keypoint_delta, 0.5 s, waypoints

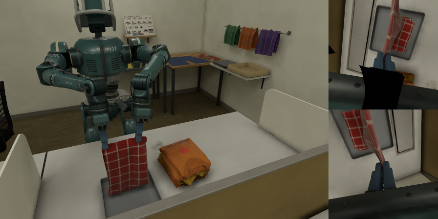R -212 436 568, 9 96 -27, 36 -29 -89, 4. L -99 437 614, -9 94 -32, -35 27 90, 3. Base. Camera 706, 0 46 89, 100 0 0

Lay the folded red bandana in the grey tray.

R509630469548431383540415402 L512629469545433382537417401 B500500500
